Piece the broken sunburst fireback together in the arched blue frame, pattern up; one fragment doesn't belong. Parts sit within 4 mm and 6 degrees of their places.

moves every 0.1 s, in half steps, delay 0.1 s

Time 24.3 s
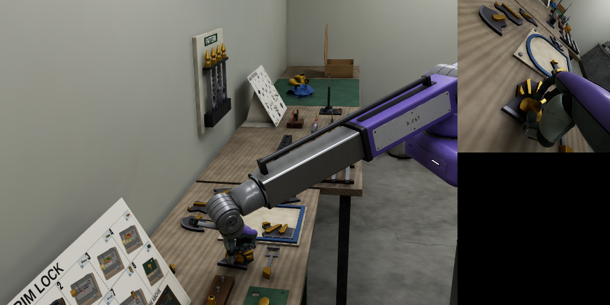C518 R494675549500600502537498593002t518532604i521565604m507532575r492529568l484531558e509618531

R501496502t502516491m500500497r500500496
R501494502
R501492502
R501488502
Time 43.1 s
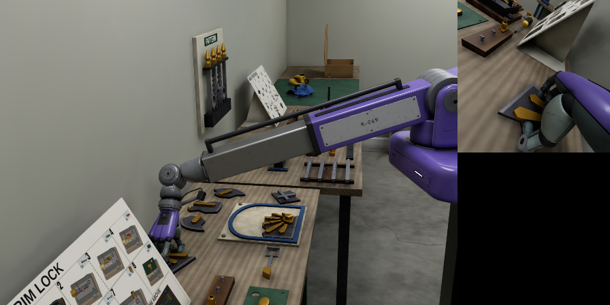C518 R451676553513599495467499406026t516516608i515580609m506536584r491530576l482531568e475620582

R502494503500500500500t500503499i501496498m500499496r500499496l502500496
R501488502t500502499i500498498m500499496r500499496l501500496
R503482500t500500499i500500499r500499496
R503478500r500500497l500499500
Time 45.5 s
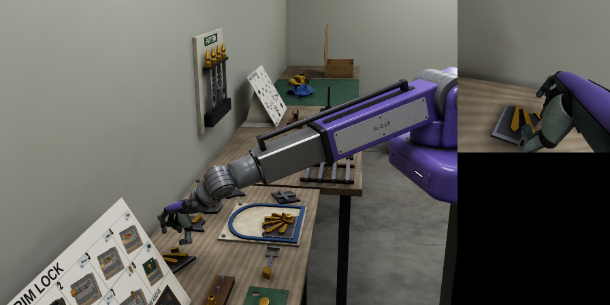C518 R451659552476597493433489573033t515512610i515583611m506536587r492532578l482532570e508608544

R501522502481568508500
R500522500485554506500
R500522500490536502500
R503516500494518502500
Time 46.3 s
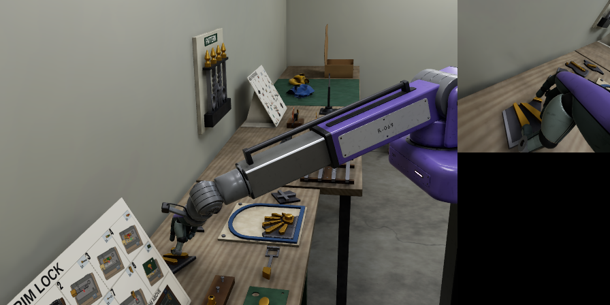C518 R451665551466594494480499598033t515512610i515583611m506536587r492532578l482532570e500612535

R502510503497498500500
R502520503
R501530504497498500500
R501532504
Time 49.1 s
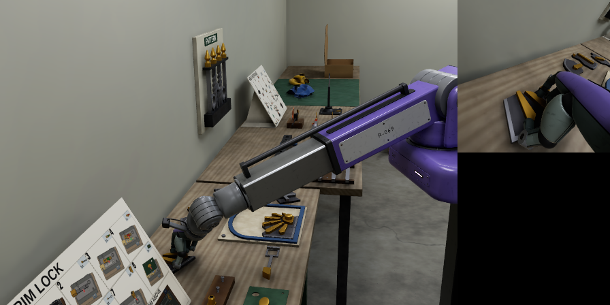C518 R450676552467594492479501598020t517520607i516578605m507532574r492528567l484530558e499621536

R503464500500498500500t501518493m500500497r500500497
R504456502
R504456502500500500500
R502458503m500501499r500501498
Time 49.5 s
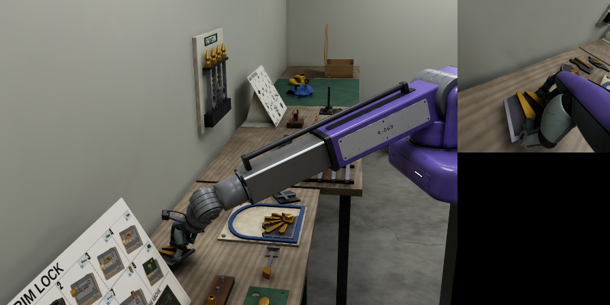C518 R451669552467594492478501598020t517520607i516578605m507532571r492528566l483531557e500615536

R501464502
R501470502
R501480502
R501486502
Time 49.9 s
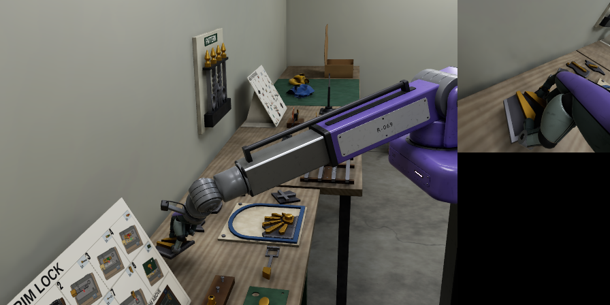C518 R451664552467594492479501598020t517520607i516578605m507533570r493529565l483531557e500611536

R501490502
hold
hold
hold
R509492513500498500500
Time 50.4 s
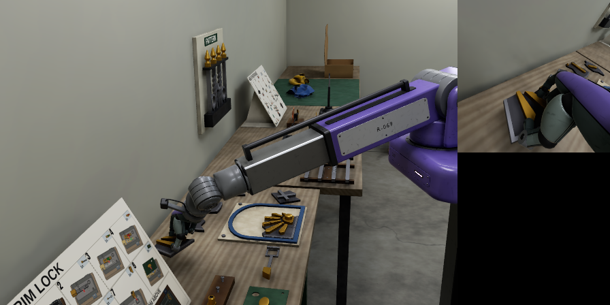C518 R450663552467594492479501598020t517520607i516578605m507533570r493529565l483531557e500610536

R518490526500494500500
R536486551500484500500
R550486568498470501500
R562484578498456501500
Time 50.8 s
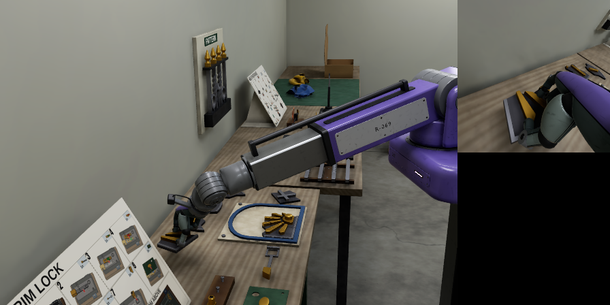C518 R454662558468594490472501596020t517520607i516578605m507533570r493529565l483531557e504609541

R568484579498446501500
R568486577500442500500
R567486575500440500500
R565488569498440501500
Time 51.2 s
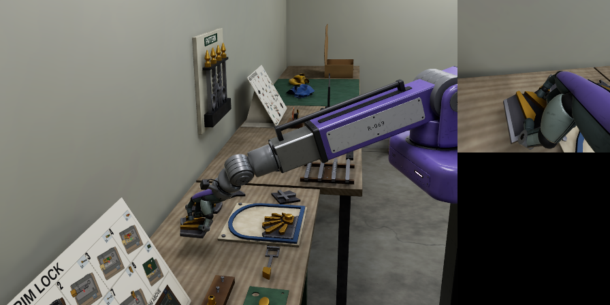C518 R467660572474594478440502580020t517520607i516578605m507533570r493529565l483531557e522606562

R566490566498438501500
R568492565500438500500
R566490563501438502500
R567492561500438500500
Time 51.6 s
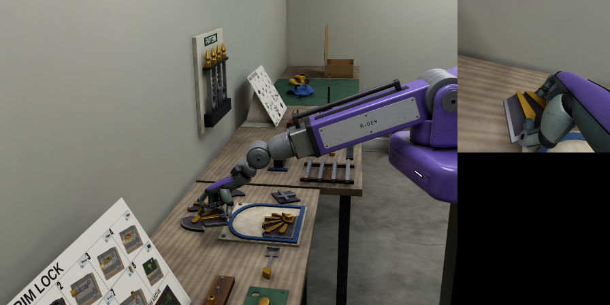C518 R481659586486594468411502546020t517520607i516578605m507533570r493529565l483531557e538604588

R569494559500438500500
R570496558500436500500
R572498557498436501500
R575500555497438500500
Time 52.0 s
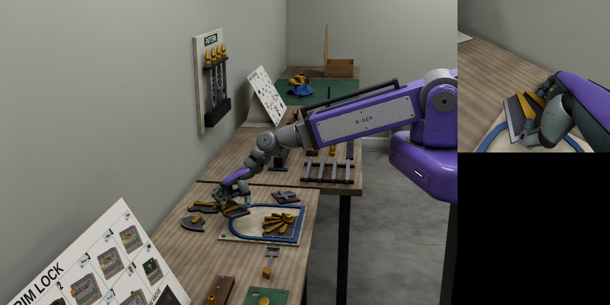C518 R495659597499594465400501507020t517520607i516578605m507533570r493529565l483531557e546604608

R578502555499438498500t501519492i503482494r499500498
R583506556499438498500
R589510557499440498500
R595516558499446496500
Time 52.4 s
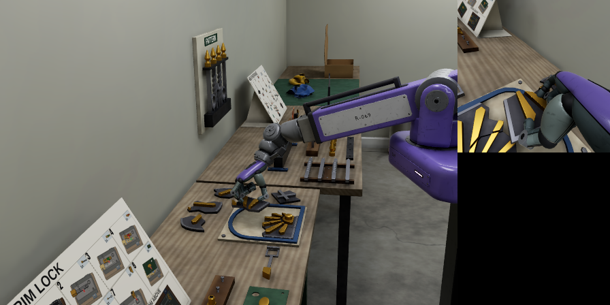C518 R511660608512594467405500468020t517520607i516578606m507533570r492529565l483531557e550606624

R599520558499450496500
R593524552499462496500
R583526545499472496500
R562520530499484496500
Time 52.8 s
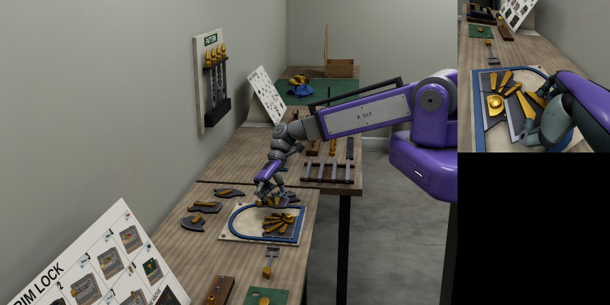C518 R528665619520594471416501445020t517520607i516578606m507533570r492529565l483531557e558610636

R541514517
R522506507500496497500
hold
hold
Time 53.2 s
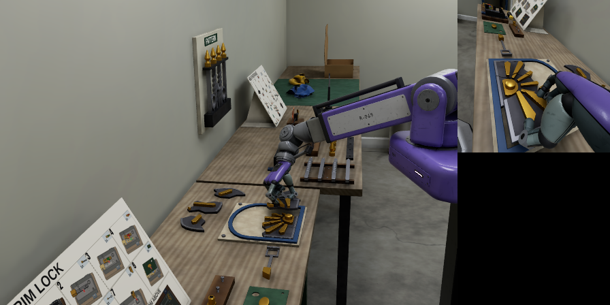C518 R534668621522593472419502442020t517520607i516578606m507533570r492529565l483531557e561612639

hold
hold
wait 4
R502500499
R504506499500502500500
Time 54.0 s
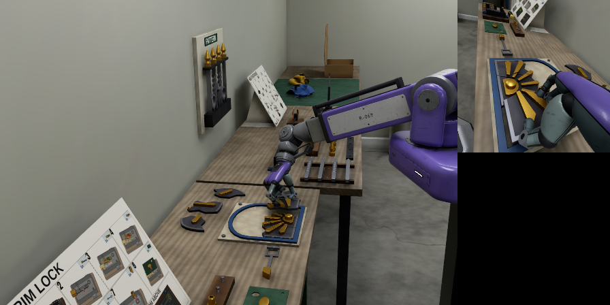C518 R534668621523593472419502442020t517520607i516578606m507533570r492529565l483531557e561612639

R503510500
R503512500
R500512497
R499512496
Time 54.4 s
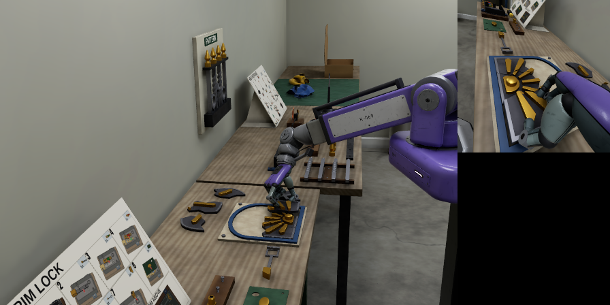C518 R534670621522593472418502443020t517520607i516578606m507533570r492529565l483531557e561614639

R499510498
R500510500
R501508502
R502506499
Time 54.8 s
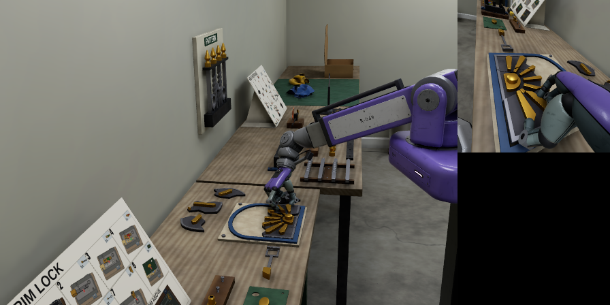C518 R534673621522593471418502443020t517520607i516578605m507533570r492529565l483531557e561616639

R503504500
R504504499
R504504499
R506508498t501514494i502486496l501500500
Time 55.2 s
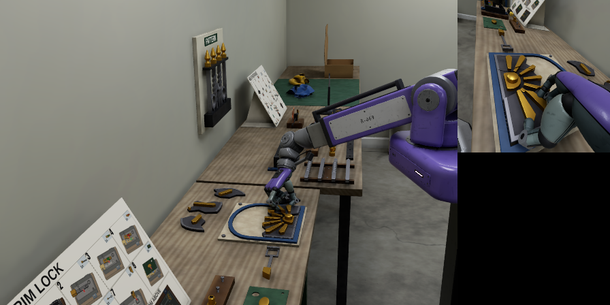C518 R534673621522593471418501443020t517520607i516578605m507533570r492529565l483531557e561617639

Rt500505498i500495499r500500499l501500500
Rt500499500i500500501r500500501l500500501
Rt500499501i500500501r500500501l500500501
R502500499t500499501i500500501r499500500
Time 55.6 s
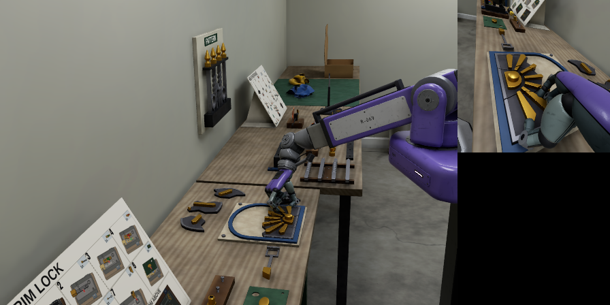C518 R535674621522593471418502443022t516519607i516580606m507533570r492529565l483531557e561617638

Rt500499501i500500501r500500499
Rt500497501i499502504
Rt500497501i499502504
Ri499502505
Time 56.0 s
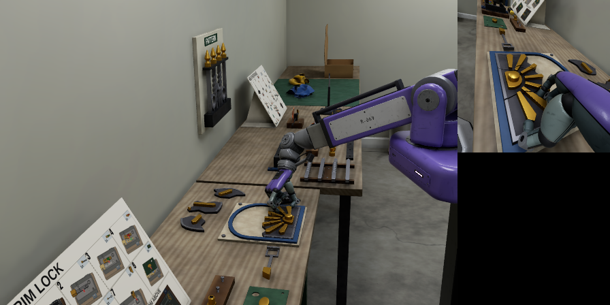C518 R535674621522593472418502443025t516517608i515581608m507533570r492529565l483531557e561617638

hold
R502502499
R502500499i500503502
R502498499i500503501
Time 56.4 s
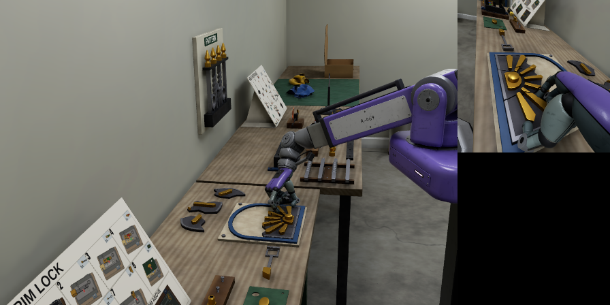C518 R535673621522593471418501443026t516516608i515581611m507533570r492529565l483531557e561617639

R499500498500500497500
R499500498
Ri500501499
hold
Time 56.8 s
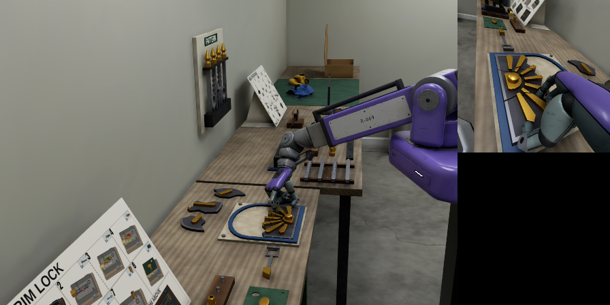C518 R535673621523593471418502443028t516516608i515584611m507533570r492529565l483531557e561616638

hold
R500496500i500499499
R502492499
R502488499t499498500i500498498m500501506r500500503l500500502
R500484500t499499500i500498498m500502511r500500505l500501505
R500480500t499499499i500498498m500502511r499502509l500499508
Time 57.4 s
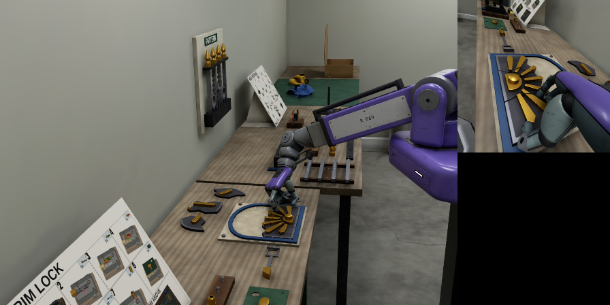C518 R535672620523593472418503443028t516515608i515582609m507533573r492529567l483531558e561615638

R494474499t500500499m500502510l500501509
R467466494503504505500m500502506r499501504l500500504
R433458491507508510500m500502504r500501503l500501502
R406454485517516517500m500501502r500501503l500501502
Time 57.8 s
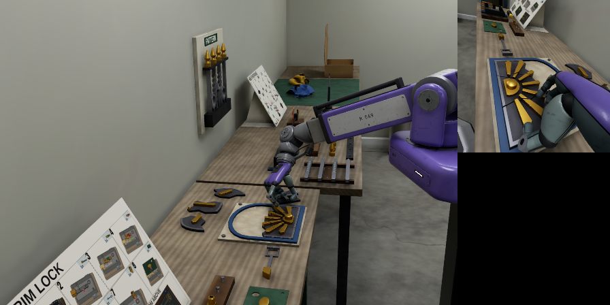C518 R531666620521594473417502444028t515515608i516580608m507535585r491530575l482531566e558609636

R394458481523526526500t500502499i500499497l500501505
R389466478526536530500t501505498i501495497m500500501
R387474479523544530500t501508497i501492498l500501503
R387482479516550526500t501509497i501490499
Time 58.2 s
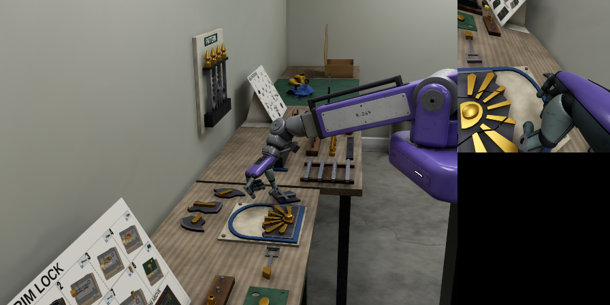C518 R510659617502599485409496459024t516518606i516578605m507536586r491531578l482532570e552603624

R387490479508556521500t501505499i501496499m500500499r500500498l500501500
R386498480500560514500t501500500i500499500m499500500r500500499l500500501
R387504482492562510500t500501499i500498500
R387512482485562506500t500502499i500496499l500500501
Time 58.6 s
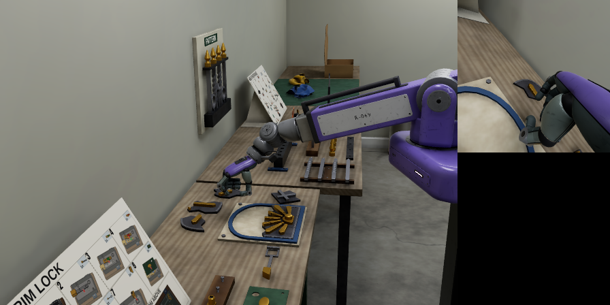C518 R488658613488599491401487494016t517523605i517572605m506536586r491532578l482532570e541604612

R393522483481560504500t501509497i502489496m501499497r500499496l501500497
R402532486481552504500t500501500i500499500m501500501r500499500l500501500
R418538487483542504500t500504499i500497499m501500500r500499499l501500500
R444536490491526504500t500497501i499505502m500501502r500500501l500500502
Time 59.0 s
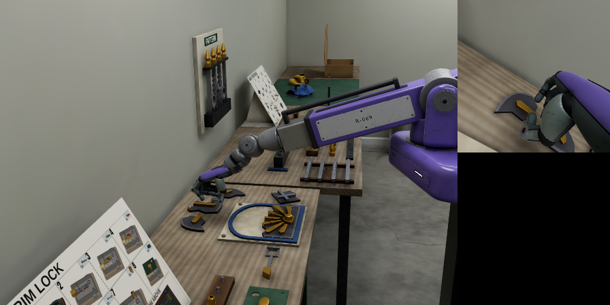C518 R468662610482597485406487531007t517528603i518566604m507535586r491531577l482532569e526610605

R467528494
R487514499498504501500
hold
R501500502
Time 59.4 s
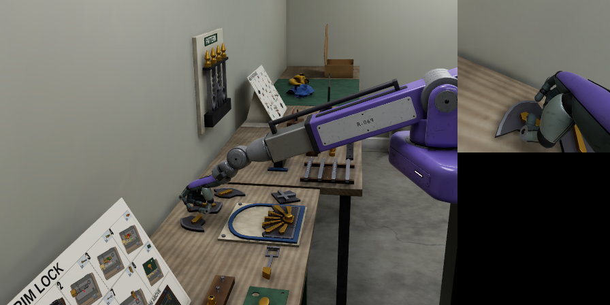C518 R461667608479596483409487540011t517526604i517569605m507536587r491531578l482532570e521614603

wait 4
R501498502
hold
hold
R501510504491498494500
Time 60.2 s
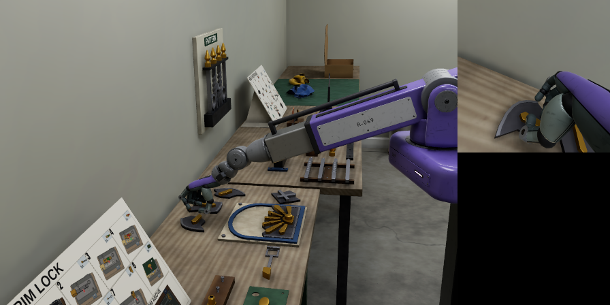C518 R461667609479596483409487540012t518526604i517569605m507536587r491531578l482532570e521614604

R501520504480496489500
R499530506478496489500
R500532503481496491500
R501530502488498494500
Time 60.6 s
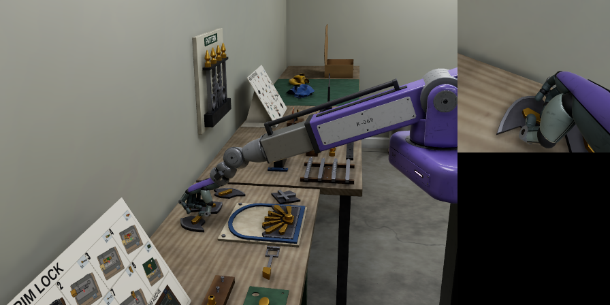C518 R462671609485595472408497539012t518526604i517569605m507536587r491531578l482532570e519616608

R502526499
R502520499
R500516500
R501510502
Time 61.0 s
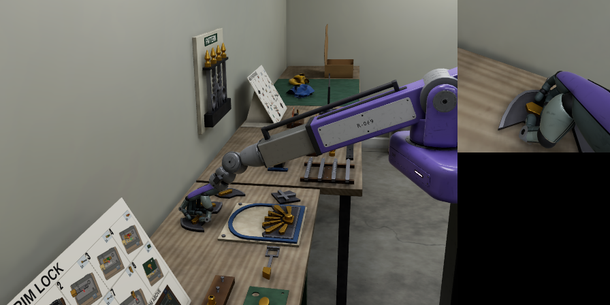C518 R462676609487594469408500538012t518526604i517569605m507536587r491531578l482532570e517620610

R501508502
hold
hold
Rt500501501i500500502
Rt500505500i500497501
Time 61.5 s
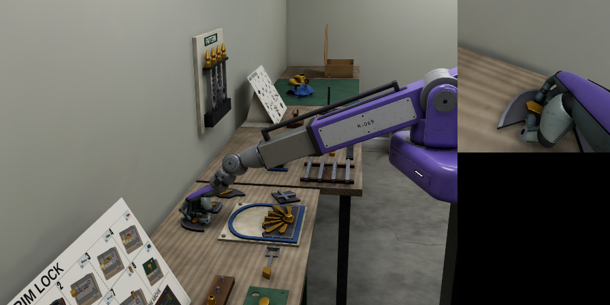C518 R462677609487594469408500538012t518526603i518569604m507536587r491531578l482532570e517622610

R502506499
R502506499i500496500
Rt499502500i500496500
Rt499502501
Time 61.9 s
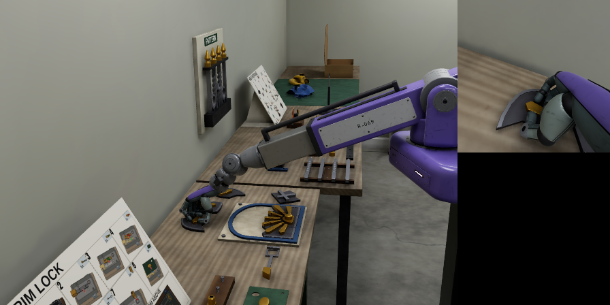C518 R462677609487594469408500538005t518531603i518564604m507536587r491531578l482532570e517622610

Ri500496501
Rt499497501i500496500
Rt500498501i500501501
Rt500506498i501495498m500499498r500500498l501500499
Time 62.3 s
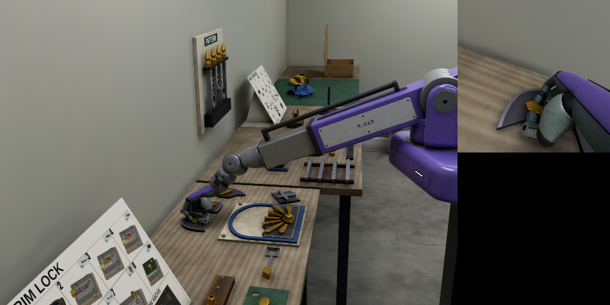C518 R462677609487594469408500538003t518531603i519561604m507536587r491531578l482532570e517622610

Rt501513495i502490494m500498496r500499496l501499497
Rt501517492i503486491m500498496l502499496
Rm500498496r500499496l502499496
Rt501517492i503484491m500498496r500499496l502500496
Rm500498496r500499496l501500496
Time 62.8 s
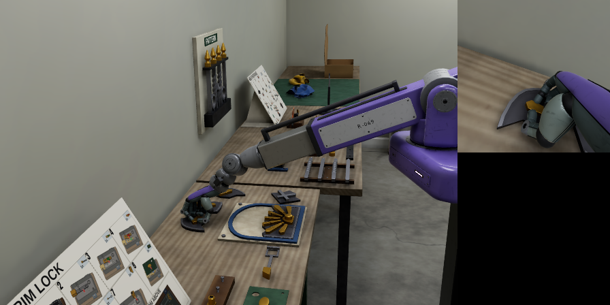C518 R462677609487594469408500538000t519534603i519561603m507534582r492530574l483531565e517622610

Ri504484490m500499496r500499496l501499496
Rm500499496r500499496l501499496
Rm500499496r500499496
Rt501516491m500499496r500499496l500500498
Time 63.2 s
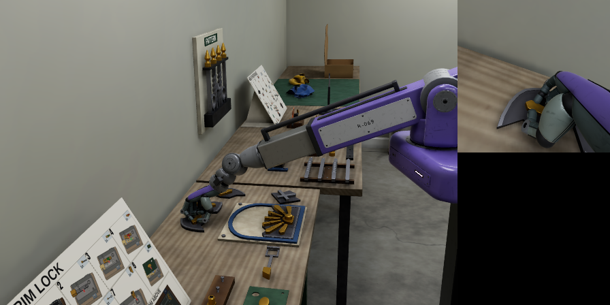C518 R462677609488594469408501538000t519534604i519561604m507532577r492529570l484530560e517622611

Rm500499496r500499496
hold
Rm500500497r500500497l500501499
hold
R500502500
R500500500m500501498r500501498
R500494500
R502490499
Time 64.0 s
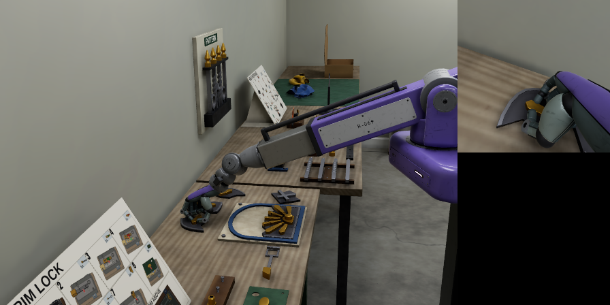C518 R462677609488594469408501538000t519534604i518561604m507532570r492528565l483531557e517621611

R502482499
R502474499
R501466502t501517489r499500498l501500500
R501460502
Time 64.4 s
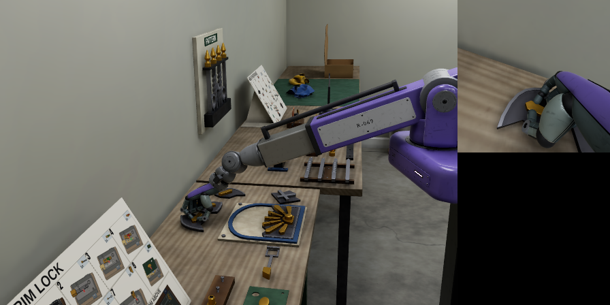C518 R462674609487594469408501538000t518534605i519560604m507532570r492529565l483531557e517618610

R501458502
R501458502
R503466500
R503470500
